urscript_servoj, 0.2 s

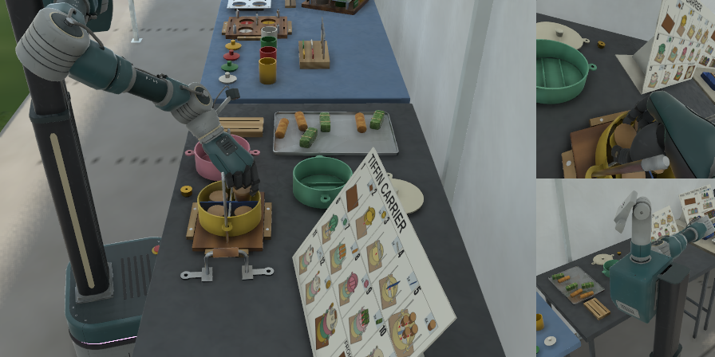R joints 73 102 -115 122 19 -53 118, 336 -481 76, 14 6 -99, 52 -85 2, 22, tips 15 21 124, 15 71 125, 7 45 62, -10 43 56, -22 41 51. Torso joints 773. Base. Camera 132 -1556 867, 19 79 -58, 97 -24 -1
servoj([1.2724, 1.7880, -2.0035, 2.1269, 0.3269, -0.9182, 2.0672])
rq_move(196)
set_thumb([0.015, 0.021, 0.124])
set_index([0.015, 0.071, 0.125])
set_middle([0.007, 0.045, 0.062])
set_ring([-0.010, 0.043, 0.056])
set_little([-0.022, 0.041, 0.051])
set_torso([0.773])
set_base([0.000, 0.000, 0.0000])

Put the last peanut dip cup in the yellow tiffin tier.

servoj([1.2600, 1.7533, -2.0428, 2.1026, 0.2660, -0.9110, 2.1381])
rq_move(237)
set_thumb([0.015, 0.034, 0.121])
set_index([0.017, 0.059, 0.123])
set_ring([-0.010, 0.044, 0.055])
set_base([0.000, 0.000, 0.0001])
